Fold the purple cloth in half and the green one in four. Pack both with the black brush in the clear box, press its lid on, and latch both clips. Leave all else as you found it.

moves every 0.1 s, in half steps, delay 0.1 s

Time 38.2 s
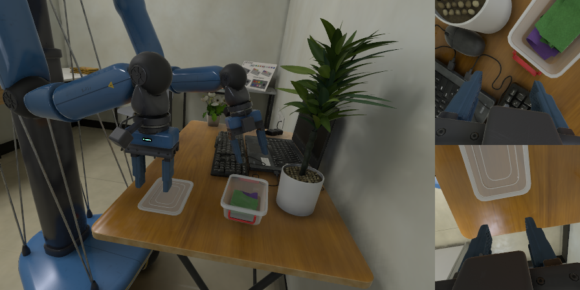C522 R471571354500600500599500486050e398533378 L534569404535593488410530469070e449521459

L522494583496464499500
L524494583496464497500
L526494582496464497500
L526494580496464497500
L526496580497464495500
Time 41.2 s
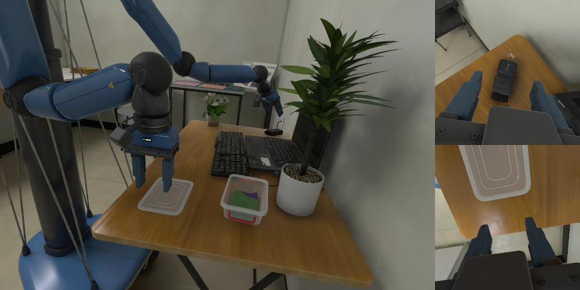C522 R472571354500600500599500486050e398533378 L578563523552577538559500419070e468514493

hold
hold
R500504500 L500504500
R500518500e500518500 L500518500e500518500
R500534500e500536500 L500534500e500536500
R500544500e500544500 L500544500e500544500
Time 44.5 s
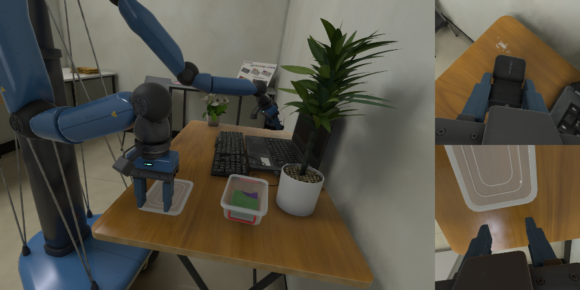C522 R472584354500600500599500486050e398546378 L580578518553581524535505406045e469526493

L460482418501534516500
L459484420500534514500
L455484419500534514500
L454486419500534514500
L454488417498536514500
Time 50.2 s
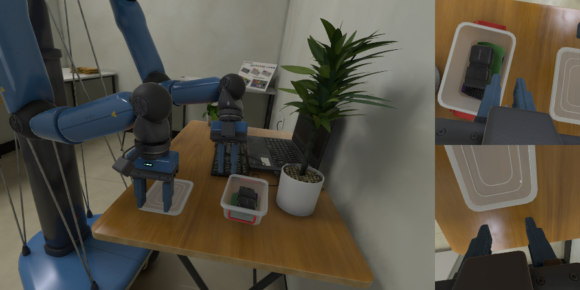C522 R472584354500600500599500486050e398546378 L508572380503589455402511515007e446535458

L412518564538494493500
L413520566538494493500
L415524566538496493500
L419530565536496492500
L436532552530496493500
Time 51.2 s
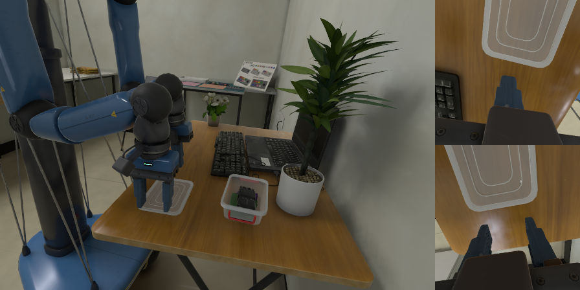C522 R472584354500600500599500486050e398546378 L479583403516599498402516514000e424544468

R495516503 L497518495
R495532505498502502500 L495534493
R495534505 L497536495500500502500
R497528504 L499528496
R499520506 L499518494
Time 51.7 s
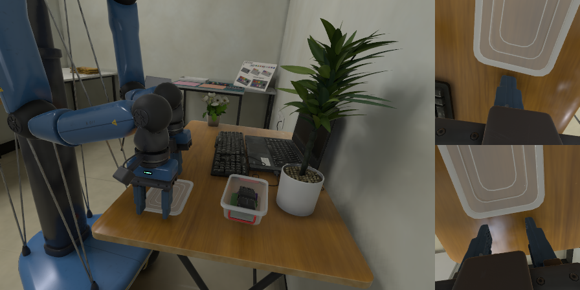C522 R471590355499600499599500485050e396546379 L478590402515599498402515514000e424544468

R501510508 L497510493
R501504508 L499504492
R501500508 L499500492
R501500506
hold
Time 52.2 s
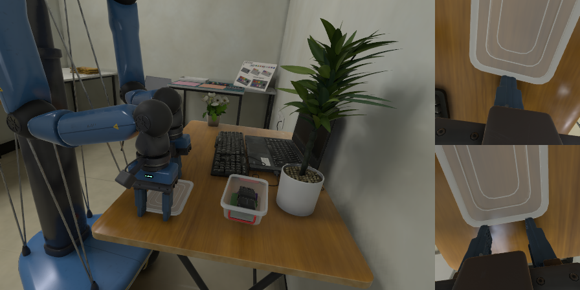C522 R471592356499600499599500485050e396546379 L478592401515599498402515514000e424544467

hold
R514486502 L512486490
R528472501 L525472486
R539462499 L535460484
R545456496 L542454483
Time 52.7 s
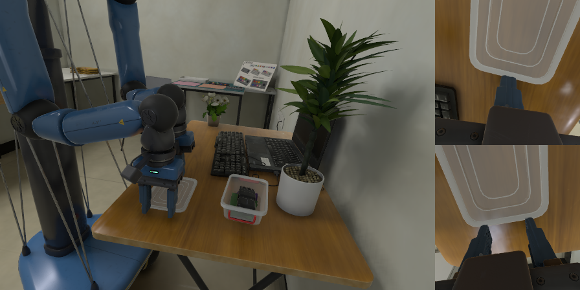C522 R476587355499600498599500485050e401545378 L482587399515599499402515514000e428542464

R547452496 L546450482
R549454497 L548452482
R556460496504502499500 L554460481496502499500
R562468497 L562468483496504499500
R572480496502504498500 L572478482496506499500
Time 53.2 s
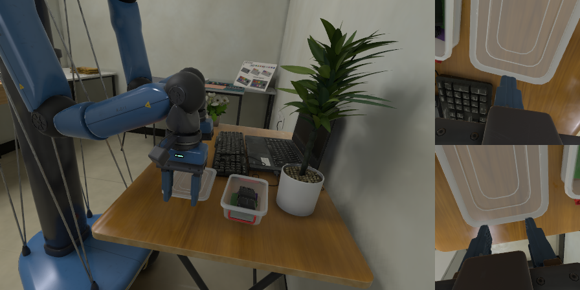C522 R490576352499600499599500484050e417541373 L497576396515599499402515515000e437537456

R578492498502506498500 L582488482498506500500
R582494498 L584494482498506502500
R582494498502504498500 L584494482496506499500
R580496498502506498500 L584492482496506499500
R576496497502506498500 L580492482496506499500
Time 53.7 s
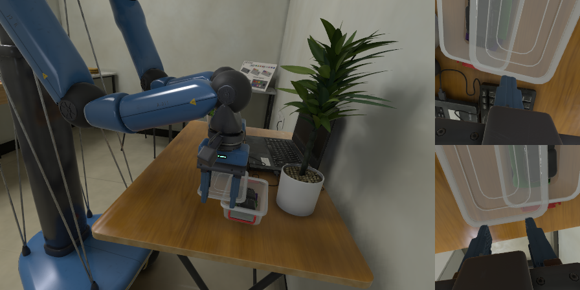C522 R511575350499600499598501480050e435531370 L520575393514599498403515520000e453526448

R563494499502504498500 L564494485496506499500
R546494502 L547496488
R526496505502502498500 L524496490
hold
hold
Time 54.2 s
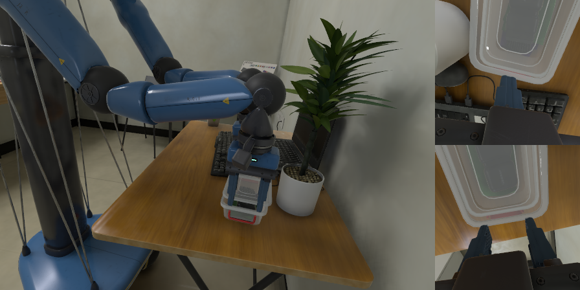C522 R521575348499600499597501477050e444523368 L531575392515599498403515522000e461519445

R499510508 L495508493
R499524508 L495522495
R499522508 L495520495
R501514508 L497512495
R501510508 L497510493
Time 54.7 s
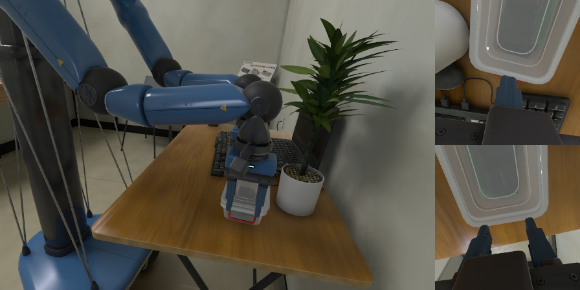C522 R521579349499600499597501477050e443524368 L531578392515599498404515522000e461520445

R501508506 L497508493
R501504506 L497504493
hold
hold
L497502493
hold
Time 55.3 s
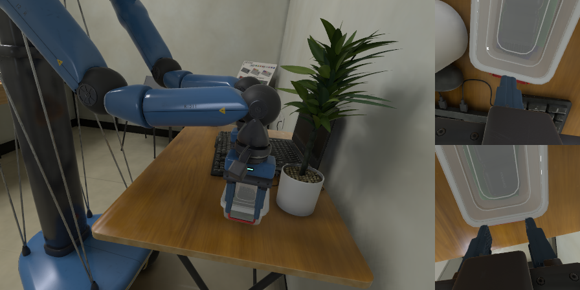C522 R520580349499600499597500477050e443524368 L531580392515599497404515522000e461520445

R500498500 L498498500
R501494494502500498460 L499496506
R502480500507500497460 L503498509489502502500
R502470513513500496460 L503502509481502503500
R505478527519500493500 L503506509475502504500
R507492540526500490460 L502508511470502507500
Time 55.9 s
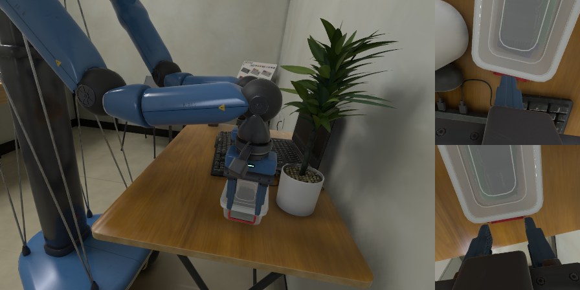C522 R521576350502600506597499477035e443525367 L531580394513598487404516522000e460524451

R508498544531500487473 L502508511466502506500
R510500545533500488500 L502506511464502506500
R510500545532500489500 L502506511466504506500
R508498544532500489500 L502506511466504506500
R509498542531500487500 L503508509469502505500
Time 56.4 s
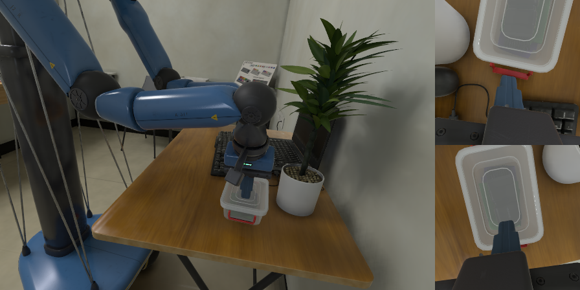C522 R524575363513593534597496477000e440526365 L532582397506590457403516519000e458529462

R507498538526500488500 L503512509473502505500
R505502531522500492500 L501522504481502505500
R504508523517500495500 L498534500489500502500
R504514513509500495500 L497530493
R501516504505500497500 L495518485498500500500
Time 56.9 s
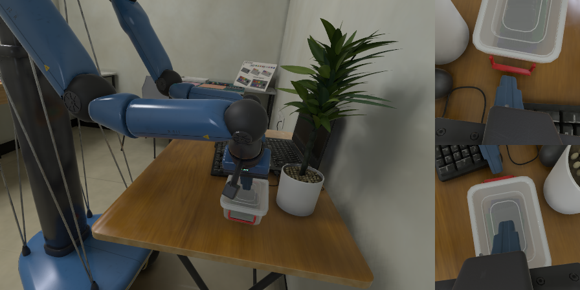C522 R526576371520583553597493475000e438528365 L532588398503581441403516517000e458530465

R498512502 L495506481
L497500483
L500496488
L499494492
L501488496
